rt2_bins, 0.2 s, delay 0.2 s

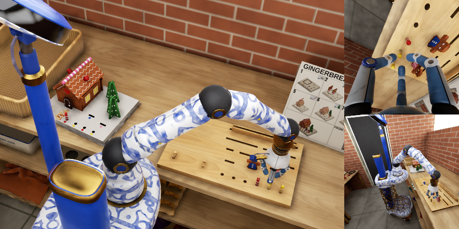R 359 -443 900, 0 3 -100, 100 4 0, 26, tips 0 -21 146, 18 10 147, -18 11 146. Base. Camera -697 -444 2216, 65 24 -72, 38 -92 3

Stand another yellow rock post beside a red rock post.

0 128 128 128 128 128 128 207 128 128 128 128 128 128 128 128 128 128 128 128
